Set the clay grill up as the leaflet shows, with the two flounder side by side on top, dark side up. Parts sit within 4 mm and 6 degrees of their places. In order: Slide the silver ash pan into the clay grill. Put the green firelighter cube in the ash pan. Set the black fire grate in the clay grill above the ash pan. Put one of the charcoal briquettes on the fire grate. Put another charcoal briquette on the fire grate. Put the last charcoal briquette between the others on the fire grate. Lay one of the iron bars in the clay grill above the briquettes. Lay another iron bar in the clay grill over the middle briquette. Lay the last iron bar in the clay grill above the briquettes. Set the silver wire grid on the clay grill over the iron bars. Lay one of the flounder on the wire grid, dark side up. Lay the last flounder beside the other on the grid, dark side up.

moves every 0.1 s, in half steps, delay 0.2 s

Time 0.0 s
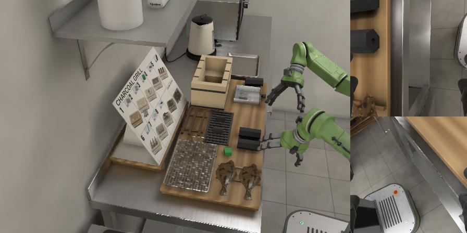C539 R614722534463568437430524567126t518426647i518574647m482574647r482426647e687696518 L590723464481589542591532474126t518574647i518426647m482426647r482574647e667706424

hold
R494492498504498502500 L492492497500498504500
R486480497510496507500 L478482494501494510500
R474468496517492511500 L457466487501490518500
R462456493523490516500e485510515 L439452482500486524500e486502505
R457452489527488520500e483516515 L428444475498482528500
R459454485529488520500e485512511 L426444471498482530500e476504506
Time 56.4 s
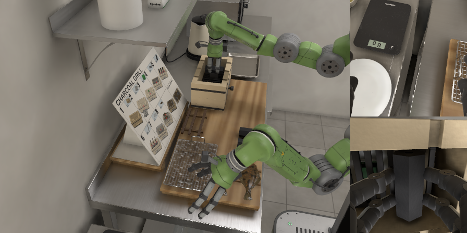C539 R544707592504599517523483596030t518478647i518524646m482523647r482477646e611661549 L509698403436577504506500600126t518574647i518426647m482426647r482574647e606700416

Rt500498500i500502500m500502500r500497500
Rt500496500i500503500m500503500r500495500
Rt500497500i500501500m500502500r500495500
hold
Rt500499500r500499501
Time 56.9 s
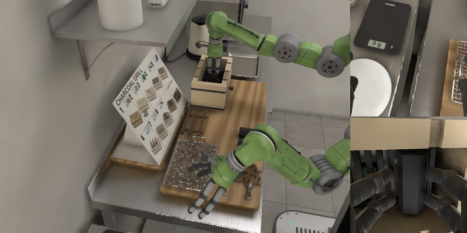C539 R544707592504599517523483596037t518475647i518527647m482527647r482475646e611661549 L509698403436577504506500600126t518574647i518426647m482426647r482574647e606700416

hold
Rr500501500
hold
hold
hold
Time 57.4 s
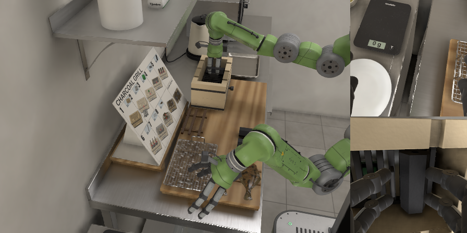C539 R544707592504599517523483596039t518472647i518528647m482528647r482472647e611661549 L509698403436577504506500600126t518574647i518426647m482426647r482574647e606700416

hold
hold
R502496500
hold
hold
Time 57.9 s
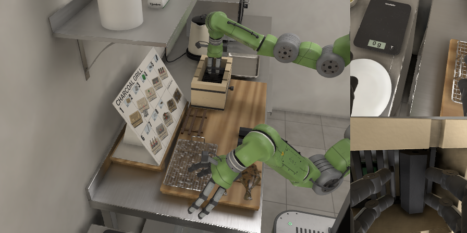C539 R544707592504599517523483596039t518472647i518528647m482528647r482472647e611661549 L509698403436577504506500600126t518574647i518426647m482426647r482574647e606700416

hold
R504496498508504497500
R506492498516508495500t500504500i500497500m500496500r500503500
R504490498523504494500t500506500i500495500m500494500r500505500
R502492498524502494500t500506500i500495500
R502494498524500494500t500505500i500495500m500494500r500505500
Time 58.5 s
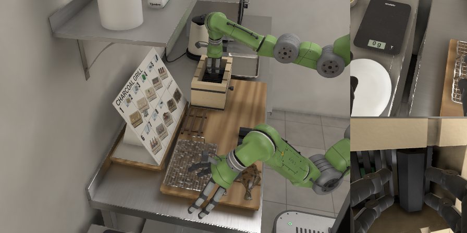C539 R545706592506597522525477594038t518473647i518527647m482527647r482473647e610661547 L509698403436577504506500600126t518574647i518426647m482426647r482574647e606700416

R504500498523500494500t500501500i500498500m500499500r500502500
R504504500516500495500t500505499i500494499m500493498r500506499
R504506504t500501500i500498500m500498500r500502500
R504506506t500505498i500495498m500494498r500505498
R504504506t500499500i500500501m500501500r500500501
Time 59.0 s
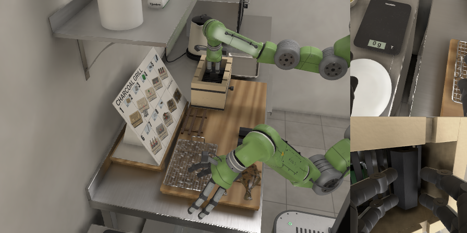C539 R545705592512590541524457587024t518480647i518521646m482520647r482479646e609665542 L509698403436577504506500600126t518574647i518426647m482426647r482574647e606700416

R504502504i500501501
R504500502502500500500m500503501
R504500502
hold
R504500504
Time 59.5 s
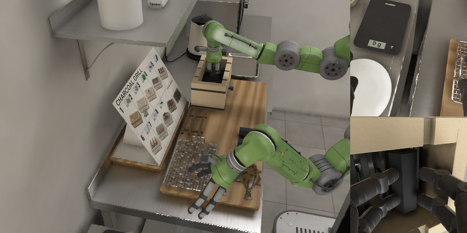C539 R545706594512590542524456587022t518481646i518519647m482518646r482481647e609666542 L509698403436577504506500600126t518574647i518426647m482426647r482574647e606700416

hold
R504498502
R504498502
hold
R502498500
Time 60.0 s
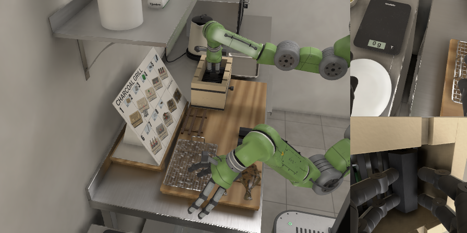C539 R545707594512590542524456586022t518481646i518519647m482519646r482481647e610666542 L509698403436577504506500600126t518574647i518426647m482426647r482574647e606700416

R500494494
R501488490
R501490492e494500498 Le498498500
Re496502502
hold
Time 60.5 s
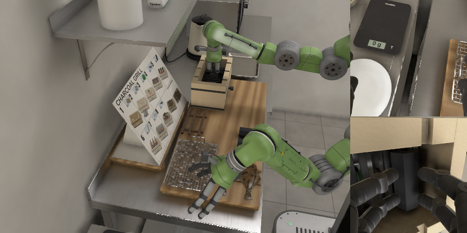C539 R545705593512590542524456586022t518481646i518519647m482519646r482481647e609665542 L509698403436577504506500600126t518574647i518426647m482426647r482574647e606700416

hold
R502484498t500498500i500502500m500502500r500498500
R500464494498498500500
R501440490496498502500
R507428486496500506500t500498500i500502500m500503500r500498500
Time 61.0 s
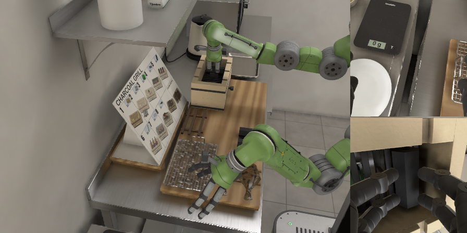C539 R545704593512590542524456586023t518481646i518519647m482519646r482480647e609665542 L509698403436577504506500600126t518574647i518426647m482426647r482574647e606700416

R522442465493500518500t500492500i500508500m500508500r500493500
R538466443490500527500t500492500i500508500m500508500r500492500
R547484433490498533500t500494500m500506500e578544469 Le498498500
R549494431488496535500e582552470 Le498496500
R547500431488496535500
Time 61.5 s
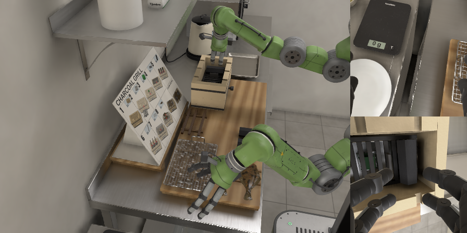C539 R548690585500593538528464589038t518473647i518526647m482526647r482474647e616662539 L509698403436577504506500600126t518574647i518426647m482426647r482574647e606700416

R545502431488496533500i500501500
R545506425486494531500
R546510417484490529500
R544518411478488523500
R541524407475486514500
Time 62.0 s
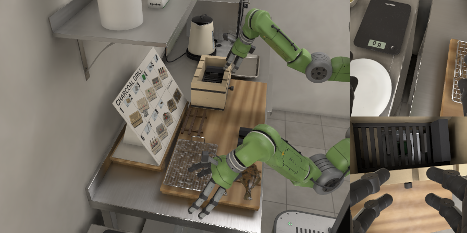C539 R559689565468591527532483593043t518471647i518529647m482529647r482471647e641675530 L509698403436577504506500600126t518574647i518426647m482426647r482574647e606699416

R535532406470486506500
R528536408468486498500
R522540411467488490500
R516542417465488486500
R511542425465490482500
